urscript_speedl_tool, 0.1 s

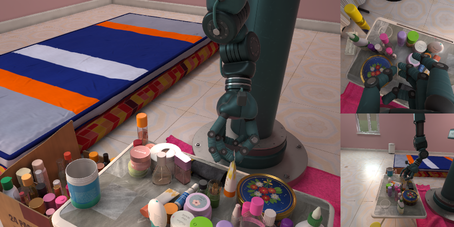R 149 437 551, -6 82 -57, -99 1 12, 0, tips 0 -9 144, 35 41 147, 12 8 144, -12 10 145, -35 -22 98. Camera 832, 0 51 86, 100 0 0

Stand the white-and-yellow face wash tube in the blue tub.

speedl(in_tool([0.137, 0.047, -0.178, -0.06, 0.01, 0.07]), a=5)
rq_move(254)
set_thumb([0.000, 0.000, 0.000])
set_index([0.000, 0.000, 0.000])
set_middle([0.000, 0.000, 0.000])
set_ring([0.000, 0.000, 0.000])
set_little([0.000, 0.000, 0.000])
